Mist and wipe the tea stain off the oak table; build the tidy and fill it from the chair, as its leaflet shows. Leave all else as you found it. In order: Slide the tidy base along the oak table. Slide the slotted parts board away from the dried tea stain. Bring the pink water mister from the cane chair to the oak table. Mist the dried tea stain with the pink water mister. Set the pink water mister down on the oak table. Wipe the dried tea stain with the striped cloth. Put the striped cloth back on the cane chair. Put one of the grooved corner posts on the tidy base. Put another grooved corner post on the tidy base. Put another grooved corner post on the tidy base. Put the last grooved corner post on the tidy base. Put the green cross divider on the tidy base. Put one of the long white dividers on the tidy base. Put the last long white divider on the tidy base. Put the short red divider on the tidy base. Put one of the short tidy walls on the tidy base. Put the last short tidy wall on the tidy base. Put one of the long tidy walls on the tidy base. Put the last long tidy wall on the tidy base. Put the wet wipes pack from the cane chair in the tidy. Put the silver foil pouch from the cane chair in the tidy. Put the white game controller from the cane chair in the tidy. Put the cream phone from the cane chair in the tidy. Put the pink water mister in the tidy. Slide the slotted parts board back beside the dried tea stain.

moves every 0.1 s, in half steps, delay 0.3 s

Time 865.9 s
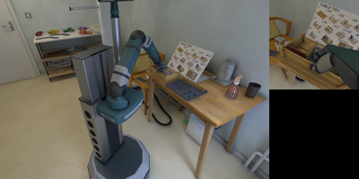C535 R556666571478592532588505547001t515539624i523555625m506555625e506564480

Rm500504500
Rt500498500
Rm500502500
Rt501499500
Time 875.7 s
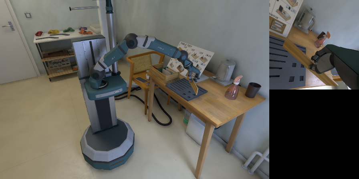C535 R609647491500600500600500499001t515539624i523555625m507555625e496570488

hold
hold
hold
hold
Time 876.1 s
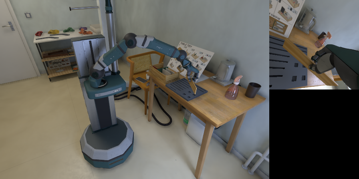C535 R608647493500600500600500499001t515539624i523555625m507555625e494570491

R496500542500494500500
R495498584500488500500
R493498606500484502500
R493500604500484502500
R493500604500484502500
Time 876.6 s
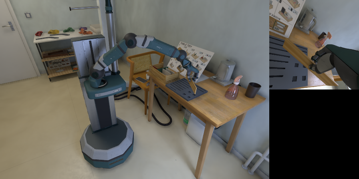C535 R608647498500600500600500502001t515539624i523555625m507555625e494570494

R493498608500484502500
R489500608500484502500
R485500606500484502500
R483500604502484502500
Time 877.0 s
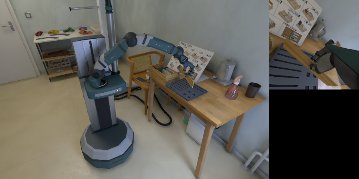C535 R607647517499600500599501512001t515539624i523555625m507555625e495571500

R479498604502486502500
R475500604502486502500
R473498604500484500500
R471500602500484502500
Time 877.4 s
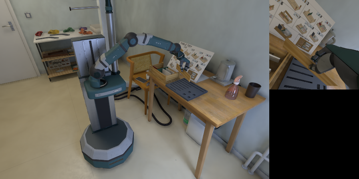C535 R604647539497600499597503524001t515539624i523555625m507555625e495573508

R469498602500484502500
R467498602500484502500
R465500600500484502500
R465504598500486500500
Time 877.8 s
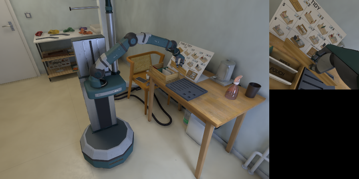C535 R599647560496600499594504534001t515539624i523555625m507555625e494575516

R469506590502488500500
R481504558500492500500
hold
R496500502
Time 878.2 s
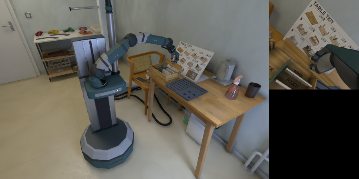C535 R591648583495600499589505546001t515539624i523555625m507555625e493580527

hold
hold
R498508506502500500500
R498516508504500498500
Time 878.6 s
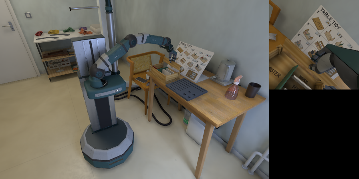C535 R589648587495600498588505548001t515539624i523555625m507555625e493580528

R498514508
R498504502
R498500500500500500500
hold
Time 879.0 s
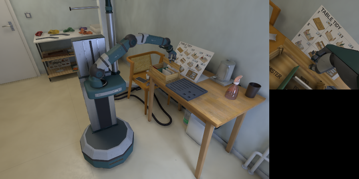C535 R589651589496600500588504548001t515539624i523555625m507555625e493581528

hold
R500502500
R500504500
R500508500
R498508500
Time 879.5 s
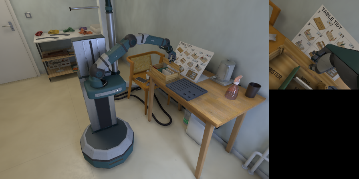C535 R589651589496600500588504548001t515539624i523555625m507555625e493581528

R500508498
R500506498
R502510498
R500514498
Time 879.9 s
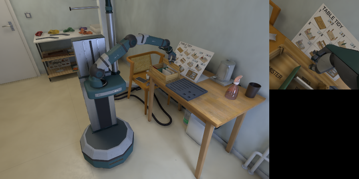C535 R589653589496600500588504548001t515539624i523555625m507555625e493581528

hold
hold
hold
R500500500
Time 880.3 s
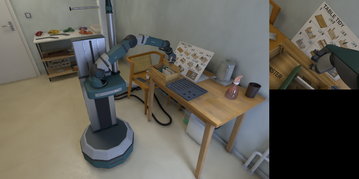C535 R589655589496600500588504548001t515539624i523555625m507555625e493582528

R500502500
R500516500
R498530502
R498540502
R498540502
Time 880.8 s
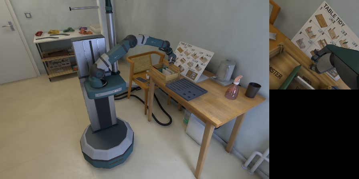C535 R589656589496600500588504548001t515539624i523555625m507555625e493582528

R498538500
R498536500
R498524500t500516494i498491497
hold
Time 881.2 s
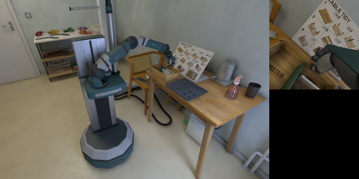C535 R589664589496600500588504548001t515539624i523555625m507555625e494584529

hold
R500500500
Rt500512495i499493497m499493497
Rt500504499i500498499m500498499
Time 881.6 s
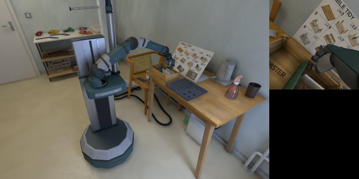C535 R589668589496600500588504548001t515539624i523555625m507555625e495586530

Rt500499500i500501500m500501500
Rt500497500i500503500m500503500
Rt500497500i500504500m500504500
hold
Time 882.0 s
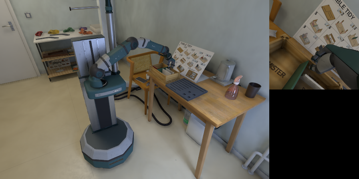C535 R589668589496600500588504548002t515538624i524555625m506555625e495586530

Rm500503500
Rt500499500i500501500
Rt500498500i500501500
hold
